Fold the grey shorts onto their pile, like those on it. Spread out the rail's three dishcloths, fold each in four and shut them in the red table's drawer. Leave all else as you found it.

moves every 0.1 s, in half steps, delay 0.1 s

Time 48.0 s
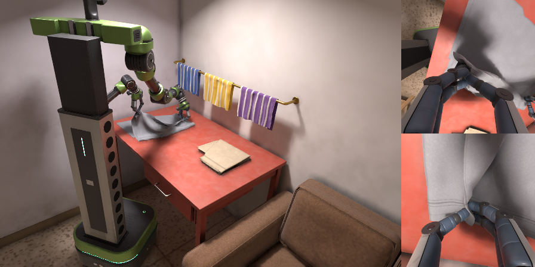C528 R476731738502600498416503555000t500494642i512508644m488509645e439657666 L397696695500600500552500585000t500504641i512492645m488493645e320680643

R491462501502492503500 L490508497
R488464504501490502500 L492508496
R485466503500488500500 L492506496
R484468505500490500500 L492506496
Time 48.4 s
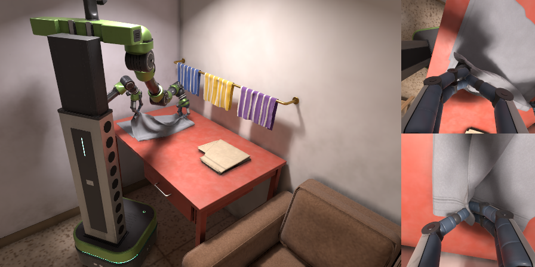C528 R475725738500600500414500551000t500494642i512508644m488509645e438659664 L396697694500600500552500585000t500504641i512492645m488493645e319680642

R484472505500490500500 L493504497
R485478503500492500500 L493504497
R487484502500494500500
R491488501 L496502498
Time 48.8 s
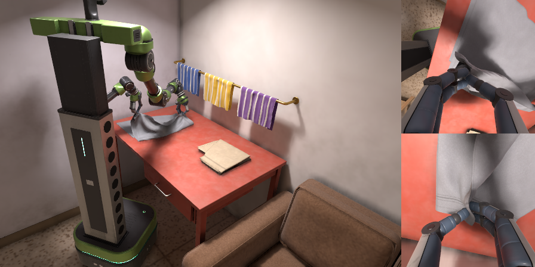C528 R472720740500600500411500545000t500494642i512508644m488509645e437660663 L395698694500600500552500585000t500504641i512492645m488493645e317680641

R494494499500498500500
hold
R499498498
hold
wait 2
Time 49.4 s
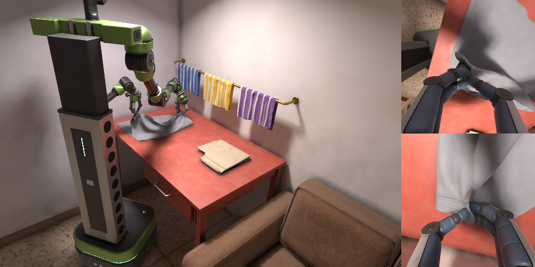C528 R471718740500600500410500544000t500494642i512508644m488509645e436660663 L394699694500600500552500585000t500504641i512492645m488493645e317680641

B501501500
B506506500
B517517500
L497500502 B528528500
B535535499
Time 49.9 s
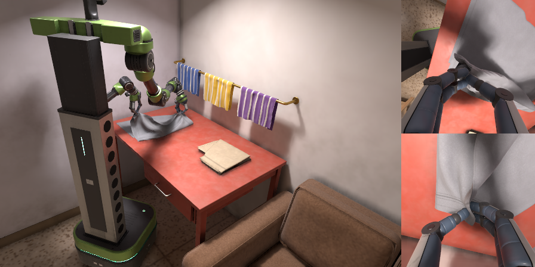C528 R470718743500600501410499544000t500494642i512508644m488509645e435660667 L393698697500600500552500585000t500504641i512492645m488493645e315680645

B537538499
B535535500
B528527500
B516516500
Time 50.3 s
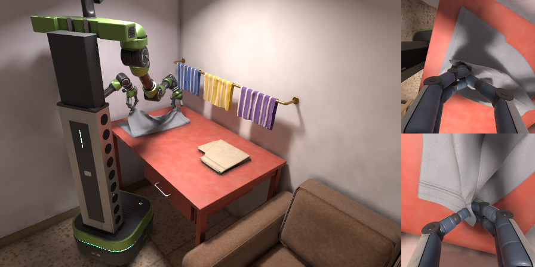C528 R459719764500600499410500544000t500494642i512508644m488509645e425660687 L382699718501600499552500585000t500504641i512492645m488493645e306680664

hold
hold
hold
hold
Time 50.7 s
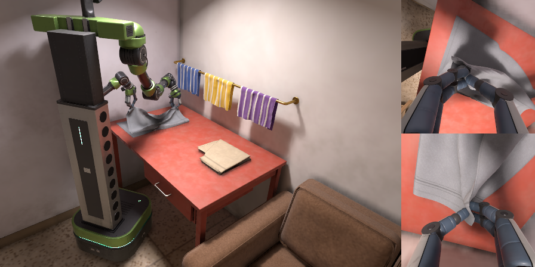C528 R457718768500600500410500544000t500494642i512508644m488509645e422661691 L380699722500600500552500585000t500504641i512492645m488493645e303680669

hold
L496502505500500500500
hold
hold
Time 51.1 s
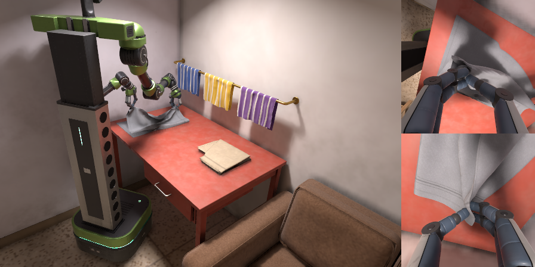C528 R457719768500600500410500544000t500494642i512508644m488509645e423660691 L381699722500600500552500585000t500504641i512492645m488493645e303680669

hold
hold
hold
hold
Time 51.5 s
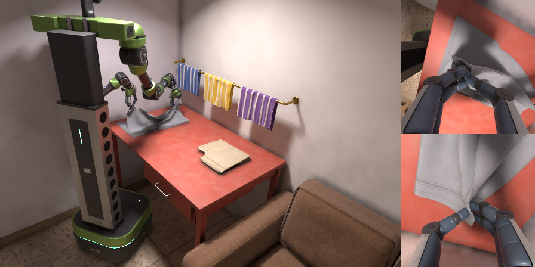C528 R457718768500600500410500544000t500494642i512508644m488509645e422660691 L381699722500600500553500585000t500504641i512492645m488493645e303680669

hold
hold
hold
hold
R499500498 L497502500
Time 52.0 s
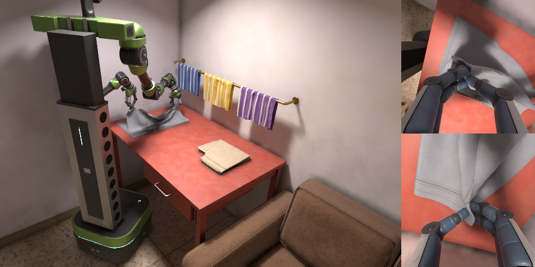C528 R457718768500600500410500544000t500494642i512508644m488509645e422660691 L381699722500600500552500585000t500504641i512492645m488493645e303680669

R497502500500498500500 L494506502499500498500
R497504502499498498500 L489512505
R495506504499496498500 L486518508496498498500
R495508506498496497500 L481524511495498496500
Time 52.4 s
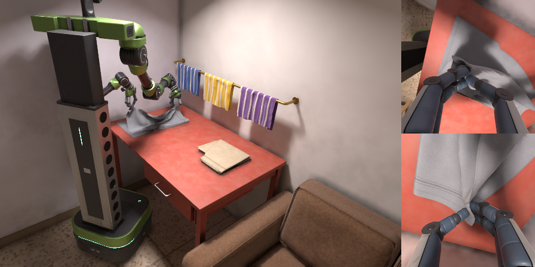C528 R457719768500600499410500543000t500494642i512508644m488509645e422660692 L379700723501600499552500585000t500504641i512492645m488493645e301680668

R495510506496494498500 L479530512495498496500
R493512507496492498500 L477536516495498496500
R493514507496492498500 L477540516494496495500
R493516507496492495500 L479544515495496494500
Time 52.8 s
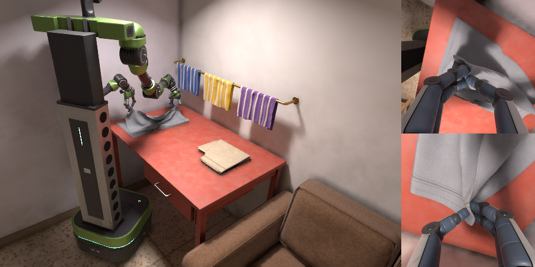C528 R457721769501600497409502540000t500494642i512508644m488509645e422658693 L377705725502600496551502586000t500504641i512492645m488493645e299680666

R495518506496492495500 L479546515495496494500
R495518506498492497500 L482546513494498495500
R495518506498492497500 L484546512495498496500
R495518506496492498500 L487546509495498496500
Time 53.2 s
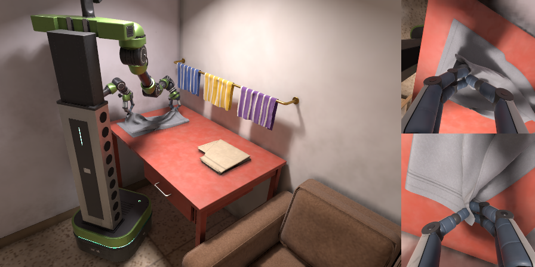C528 R456725771504600495407505536000t500494642i512508644m488509645e421657696 L373713728506600492550504587000t500504641i512492645m488493645e297679663

R494520505496492498500 L487546509
R495520504496492498500 L489548508498498497500
R495520504498492497500 L489548508498498497500
R495520504498492497500 L490548507498498497500
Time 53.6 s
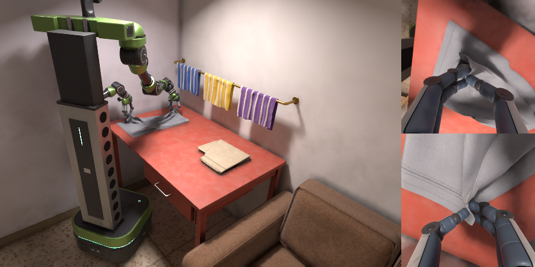C528 R455728772505600493405507531000t500494641i512508644m488509645e421654698 L371722730508599490549505587000t500504641i512492645m488493645e296679661

R495520504499492498500 L492544506498498497500
R497516502497494500500 L494538502
R498512501497496500500 L496532501499498498500
R499510498 L497524500499500498500
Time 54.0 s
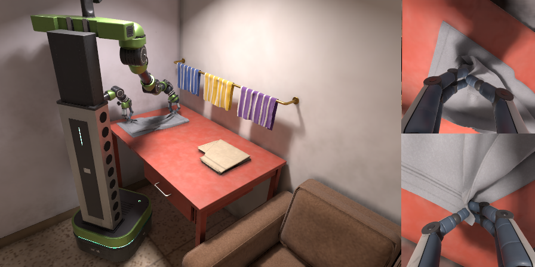C528 R454732773507599491404509526000t500494641i512508644m488509645e420651702 L370731731510599488548506588000t500504641i512492645m488493645e295679660

R499506498500498500500 L497516500499500498500
R499502498 L499508498
R499500498500498500500
hold
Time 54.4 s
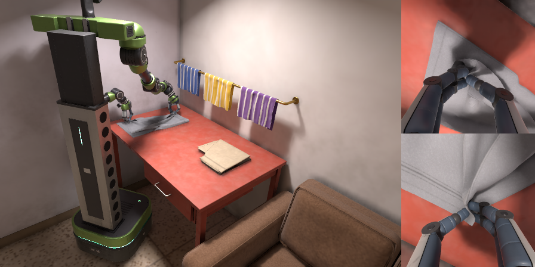C528 R454734773507599491404509525000t500494641i512508644m488509645e420650702 L369734731511599487548506588000t500504641i512492645m488493645e295679660

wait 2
Lt500490494i500511495m500510495
L498498494t500507501i500495500m500494500
L497496492t500527504i500477502m500478502
L497496492t500529505i500474502m500471502
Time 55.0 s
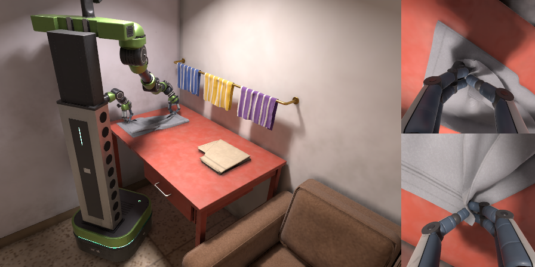C528 R454734773507599491404509525000t500494641i512508644m488509645e420650703 L369734731511599487548506588000t500505641i512492645m488492645e295679660

L496496495t500528503i500475502m500475502
L496496495i500485500m500485500
L497496492t500507500
L497496492
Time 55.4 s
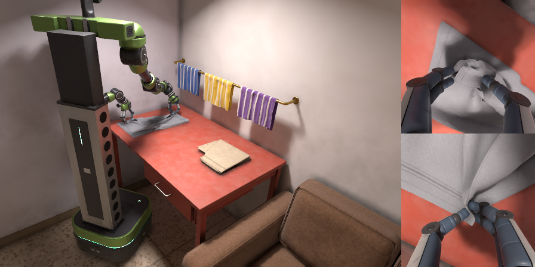C528 R454734773507599491404509525000t500494641i512508644m488509645e420650703 L369733730511599487548506588055t500537646i512465647m488465647e295679659

L497498492i500499500
L497498492
L497496492
L497496492
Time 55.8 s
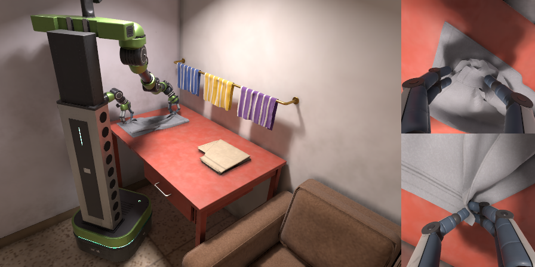C528 R454734773507599491404509525000t500494641i512508644m488509645e420650703 L368733729511599487548506588060t500539646i512462647m488462647e294679658

L495496494
L495496494
L497496492
hold
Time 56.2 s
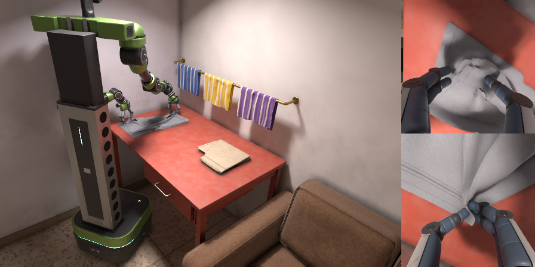C528 R454734773507599491404509525000t500494641i512508644m488509645e420650703 L368732728511599487548506588060t500539646i512462647m488462647e293678658

L498498494
L498496494
L498492497
L501486502
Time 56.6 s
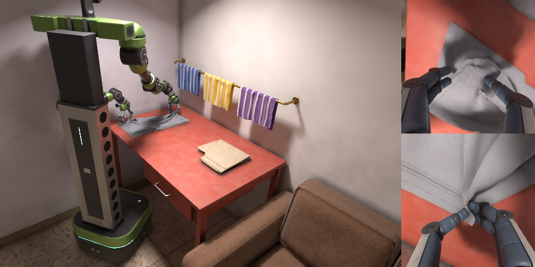C528 R454734773507599491404509525000t500494641i512508644m488509645e420650703 L367732727511599487548506588060t500539646i512462647m488462647e292678657

L503476508
L507466512
L511456515
L513450515
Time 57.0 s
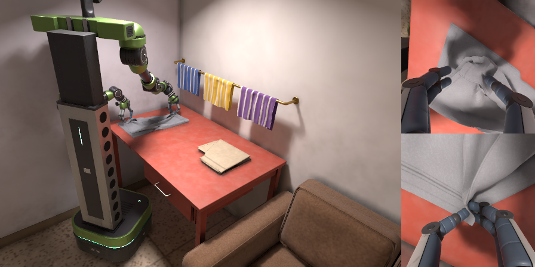C528 R454734773507599491404509525000t500494641i512508644m488509645e420650703 L368728729511599487548506588060t500539646i512462647m488462647e293678658

L518446514502500503500
L521448515507500507500
L525450511511500509500
L527454507514500512500
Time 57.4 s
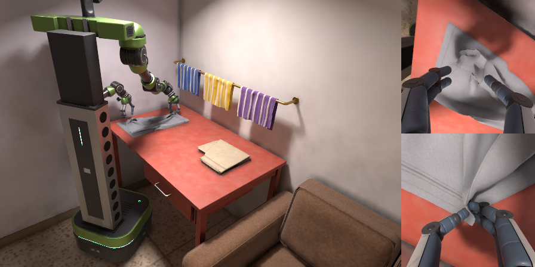C528 R454734773507599491404509525000t500494641i512508644m488509645e420650703 L371718732508599490548505588060t500539646i512462647m488462647e298679663

L525460504514500512500
L524466502513500511500
L517476500510500507500
L512484499506500505500
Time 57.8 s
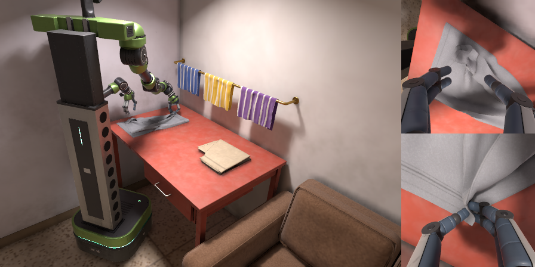C528 R454734773507599491404509525000t500494641i512508644m488509645e420650703 L375712733502600497547501588060t500539646i512462647m488462647e301680667

L506492498
hold
hold
hold
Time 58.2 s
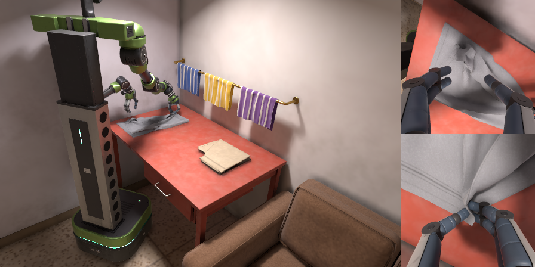C528 R454734773507599491404509525000t500494641i512508644m488509645e420650703 L377710733500600500547500588060t500539646i512462647m488462647e302680668

L499500498500496500500
L500502497500492500500
L502506499500484500500
L502508499500476500500
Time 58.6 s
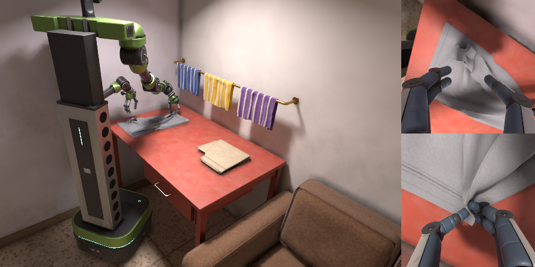C528 R454734773507599491404509525000t500494641i512508644m488509645e420650703 L377710733500600500545500589060t500539646i512462647m488462647e302680668

L503510498500468500500
L502512496500462500500
L502516496500458500500
L502518496500456500500
